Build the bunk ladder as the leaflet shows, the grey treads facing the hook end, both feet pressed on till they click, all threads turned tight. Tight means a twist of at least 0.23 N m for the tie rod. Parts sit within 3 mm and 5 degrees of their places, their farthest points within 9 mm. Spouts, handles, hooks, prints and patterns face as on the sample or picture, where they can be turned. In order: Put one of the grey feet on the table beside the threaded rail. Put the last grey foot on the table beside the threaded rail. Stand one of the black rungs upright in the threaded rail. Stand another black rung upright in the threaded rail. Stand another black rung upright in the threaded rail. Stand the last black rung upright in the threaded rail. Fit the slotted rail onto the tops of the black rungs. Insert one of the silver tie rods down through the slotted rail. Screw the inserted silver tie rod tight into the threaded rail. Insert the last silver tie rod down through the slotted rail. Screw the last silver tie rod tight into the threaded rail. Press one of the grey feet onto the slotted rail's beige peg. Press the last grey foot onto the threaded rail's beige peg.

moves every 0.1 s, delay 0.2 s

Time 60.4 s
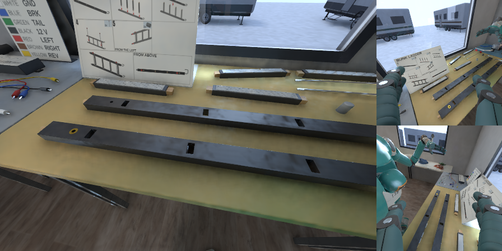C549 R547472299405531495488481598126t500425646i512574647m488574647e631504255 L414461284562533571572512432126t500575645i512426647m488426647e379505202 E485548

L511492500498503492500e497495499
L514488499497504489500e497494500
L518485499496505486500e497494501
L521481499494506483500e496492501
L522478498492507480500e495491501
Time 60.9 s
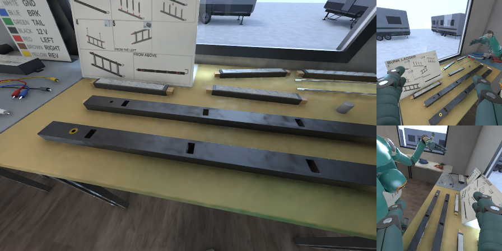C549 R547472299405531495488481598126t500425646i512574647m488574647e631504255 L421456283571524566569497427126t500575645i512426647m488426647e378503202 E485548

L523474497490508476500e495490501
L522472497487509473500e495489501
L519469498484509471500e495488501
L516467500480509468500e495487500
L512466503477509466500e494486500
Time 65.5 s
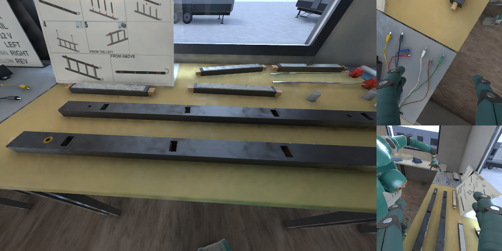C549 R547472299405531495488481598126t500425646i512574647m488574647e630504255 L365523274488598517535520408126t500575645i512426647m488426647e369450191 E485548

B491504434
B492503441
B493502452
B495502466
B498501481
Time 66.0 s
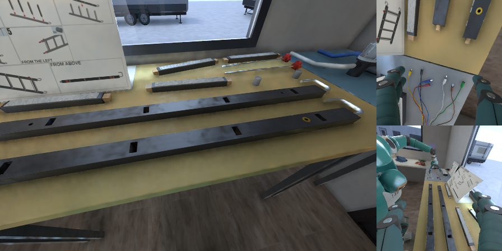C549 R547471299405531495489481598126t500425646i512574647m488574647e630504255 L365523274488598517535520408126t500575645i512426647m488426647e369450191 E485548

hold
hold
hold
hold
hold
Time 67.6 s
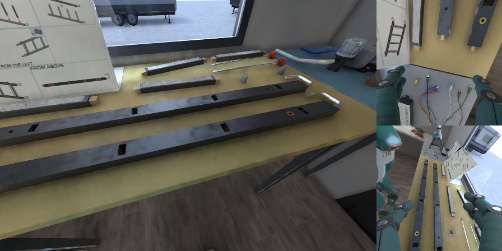C549 R562486313417556503474458587093t500442646i512552647m488552647e632500257 L364523274488598517535520408126t500575645i512426647m488426647e369450191 E485548

R518522523511496486500t500508500i500488500m500488500
R517523524511495486500t500508500i500488500m500488500
R517523525511495486500t500509500i500489500m500489500
R515522525510495486500t500509500i500495500m500495500
R514522525509494486500t500509500i500496500m500496500
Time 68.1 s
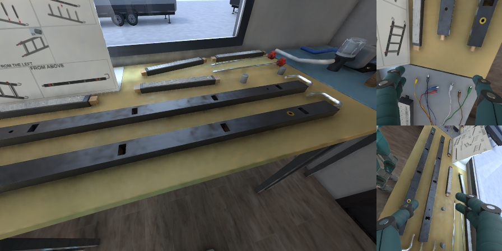C549 R572499327432573510456449573066t500453646i512536647m488536647e632496261 L364523274488598517535520408126t500575645i512426647m488426647e369450191 E485548

R512521525509493486500t500511500
R511520524509493486500t500503499i500495499m500495499
R509521524508493486500t500514497i500487497m500487497
R509521524508493486500t500502500i500499500m500499500
R509522526508493485500t500513498i500493499m500493499
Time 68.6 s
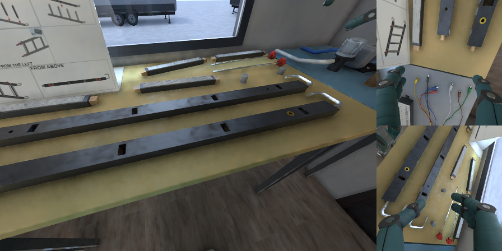C549 R580511340451586517434451557047t500465646i512529646m488529646e630492267 L365523274488598517535520408126t500575645i512426647m488426647e369450191 E485548

R509523527507493485500t500498501i500506501m500506501
R509523527506492485500
R509524527505492485500
R509524528505492485500
R509524528505492485500
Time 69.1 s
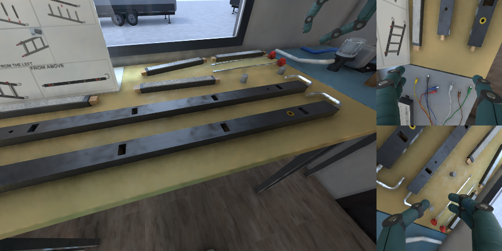C549 R585524355473594522415466540040t500470645i512528646m488528646e625491275 L365523274488598517535520408126t500575645i512426647m488426647e369450191 E485548

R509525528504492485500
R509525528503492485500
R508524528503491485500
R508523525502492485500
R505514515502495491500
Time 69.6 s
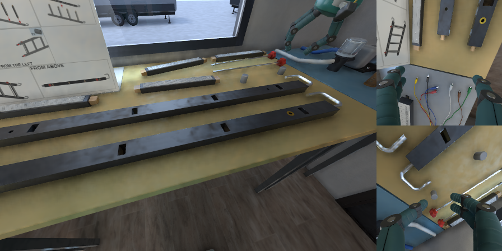C549 R591538371496596527403490524043t500469645i512529646m488529646e615491285 L365523274488598517535520408126t500575645i512426647m488426647e369450191 E485548

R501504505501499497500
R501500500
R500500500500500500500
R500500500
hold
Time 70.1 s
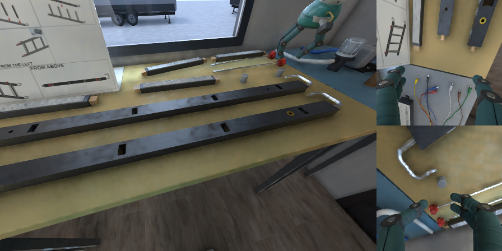C549 R593542376505596529402500518043t500469645i512529646m488529646e612492288 L364523274488598517535520408126t500575645i512426647m488426647e369450191 E485548

R499500498
R493500491
R486499483501500499500
R483499479
R484499479
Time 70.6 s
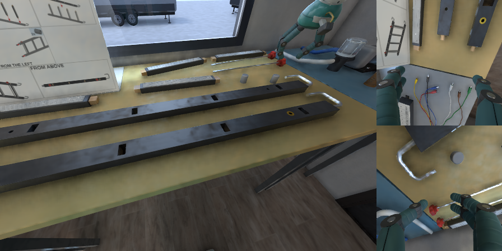C549 R591542374505596529402500518043t500469645i512529646m488529646e614493286 L364523274488598517535520408126t500575645i512426647m488426647e369450191 E485548

R490499487
hold
hold
hold
hold
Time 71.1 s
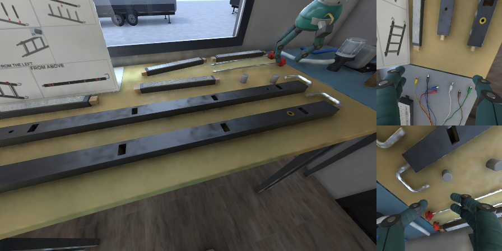C549 R585542367506595530402501518043t500469645i512529646m488529646e616494283 L364523274488598517535520408126t500575645i512426647m488426647e369450191 E485548

hold
R494501493
R488501486
R486501484500500499500
R487501485
R492502491
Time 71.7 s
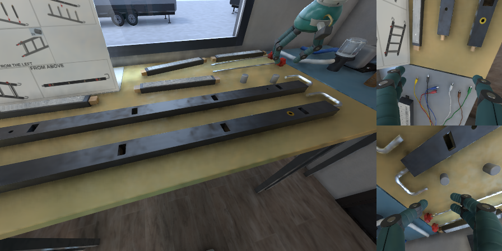C549 R582542363506595530402501517043t500469645i512529646m488529646e617495282 L364523274488598517535520408126t500575645i512426647m488426647e369450191 E485548

hold
R500500500
hold
R500501500
R500512500
R500523500499500501500
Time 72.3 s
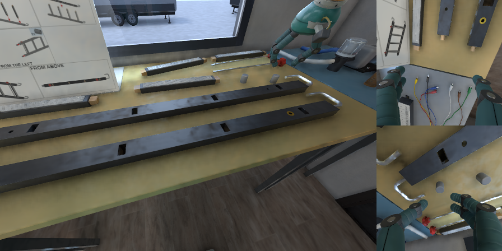C549 R579543360507595530402501517043t500469645i512529646m488529646e618495281 L365523274488598517535520408126t500575645i512426647m488426647e369450191 E485548

R500525500
R499521500
R499517500
R500514500
R500508500
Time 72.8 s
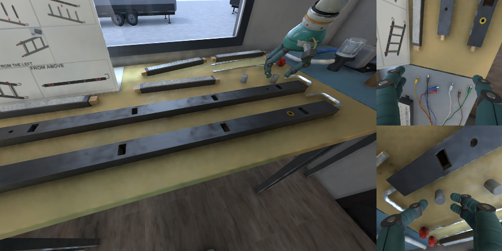C549 R579554360506596529402501517043t500469645i512529646m488529646e616500280 L365523274488598517535520408126t500575645i512426647m488426647e369450191 E485548

hold
R500500500
Rt500505500i500496500m500496500
hold
Ri500496500m500496500
Rt500505500i500496500m500496500
Rt500504500i500496500m500496500
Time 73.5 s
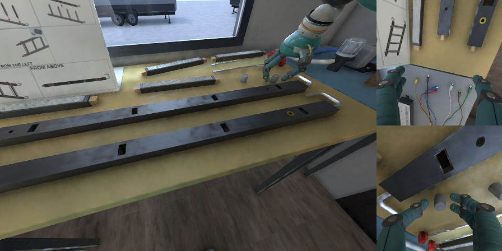C549 R579556360506596529402501517037t500473645i512527646m488527646e616501279 L364523274488598517535520408126t500575645i512426647m488426647e369450191 E485548

Rt500504500i500496500m500496500
Rt500504500i500496500m500496500
Rt500504500i500496500m500496500
Rt500504500i500496500m500496500
Rt500504500i500496500m500496500
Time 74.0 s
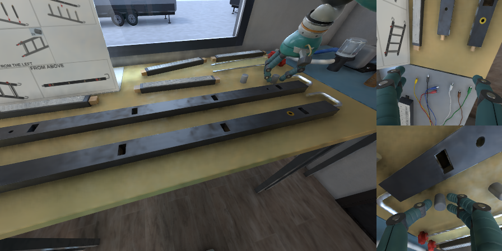C549 R579556360506596529402501517027t500478645i512522646m488522646e616501279 L364523274488598517535520408126t500575645i512426647m488426647e369450191 E485548

Rt500504500i500496500m500496500
Rt500504500i500496500m500496500
Rt500504500i500496500m500496500
Rt500499500i500496500m500501500
Rt500503499i500499500m500498500
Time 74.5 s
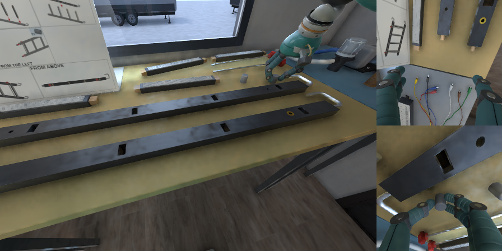C549 R579556360506596529402501517016t500483645i512516646m488517646e616501279 L365523274488598517535520408126t500575645i512426647m488426647e369450191 E485548

Rt500508497i500496498m500495498
Rt500513495i500494497m500491497
Rt500509497i500494498m500494498
Rt500508497i500493498m500493498
hold
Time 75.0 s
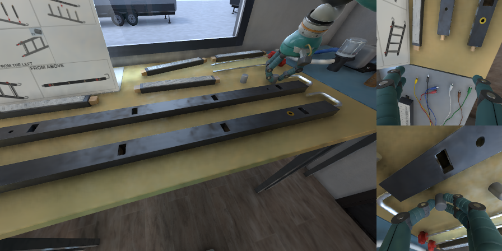C549 R579556360506596529402501517013t500485645i512515646m488516646e616501279 L365523274488598517535520408126t500575645i512426647m488426647e369450191 E485548

Rt500508497
Rm500492498
Rm500492497
R500494500t500509496i500492497
R500483500
R494475503500499500500t500510496m500492497
R485474507
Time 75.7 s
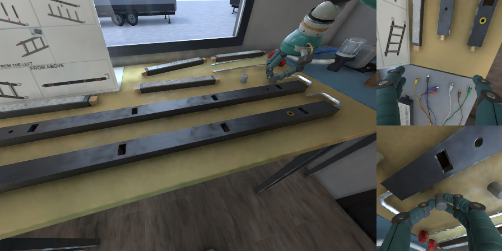C549 R579553360506596529402501517013t500485645i512515646m488516646e616500280 L364523274488598517535520408126t500575645i512426647m488426647e369450191 E485548

R474478513500498500500m500491497
R462484518499498500500i500491497
R454487520499497500500
R451488521500497500500t500511496
R451489517500497500500
